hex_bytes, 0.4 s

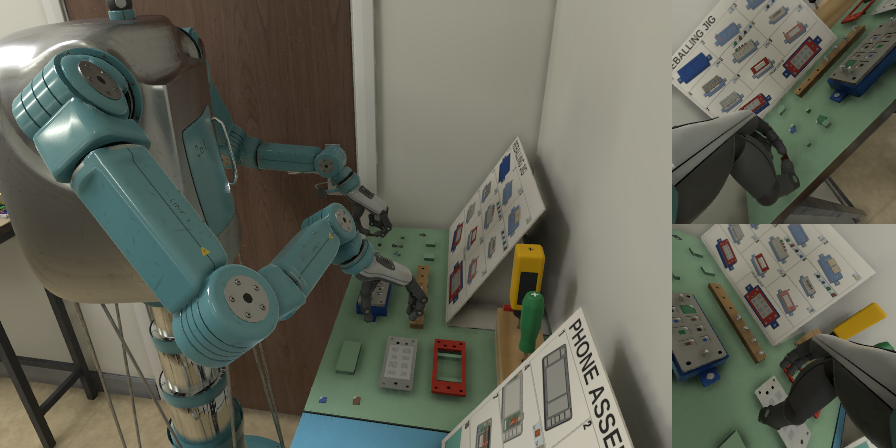R 69 553 726, 0 100 0, 99 0 12, 64, tips 15 7 124, 21 86 125, 4 86 125. L 61 593 1103, 1 100 0, -95 2 31, 4, tips 18 -33 106, 19 -60 108, 7 -44 65. Base. Camera 624, -3 45 89, 100 6 0

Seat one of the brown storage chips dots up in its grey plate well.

80080080080080080054C800800800800800800800800800B046E07568027FE7E3FFF800800800800800800800800800800800800
